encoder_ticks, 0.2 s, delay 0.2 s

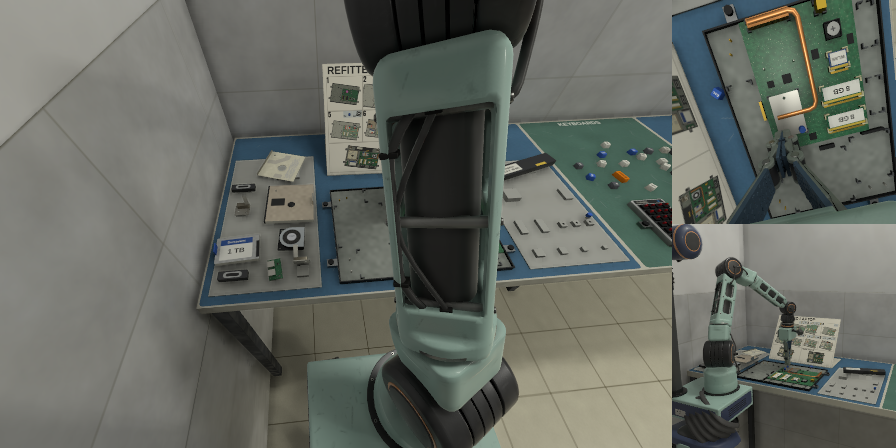R joints -27 24 -50 112 23 54 57, 447 -105 905, 0 0 -100, -100 1 0, 0. Torso joints 269. Base. Head -6 52. Camera -5 127 1399, 61 -6 -79, -10 -99 0
1741,2318,1480,3324,2305,2665,2692,0,269,0,0,2048,1980,2640

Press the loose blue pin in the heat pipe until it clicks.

1756,2337,1495,3332,2324,2645,2677,0,269,0,0,2048,1981,2640
